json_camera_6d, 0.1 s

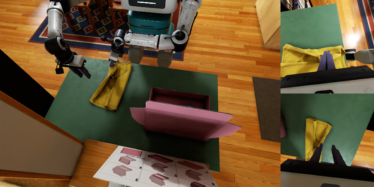R -308 -100 899, 16 37 91, -96 -14 22, 40. L -186 -188 1062, -32 40 86, 18 -86 47, 3. Base. Camera 903, -5 -49 -87
{"right": {"position": [-0.308, -0.100, 0.899], "rotation": [-0.210, 0.917, -0.339, -0.965, -0.138, 0.224], "gripper": 0.040}, "left": {"position": [-0.186, -0.188, 1.062], "rotation": [-0.931, -0.307, -0.200, 0.184, -0.864, 0.469], "gripper": 0.003}, "base": [0.000, 0.000, 0.000]}

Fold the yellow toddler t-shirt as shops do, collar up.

{"right": {"position": [-0.309, -0.100, 0.899], "rotation": [-0.210, 0.917, -0.339, -0.965, -0.138, 0.224], "gripper": 0.040}, "left": {"position": [-0.166, -0.182, 1.063], "rotation": [-0.961, -0.257, -0.102, 0.183, -0.868, 0.461], "gripper": 0.001}, "base": [0.000, 0.000, 0.000]}
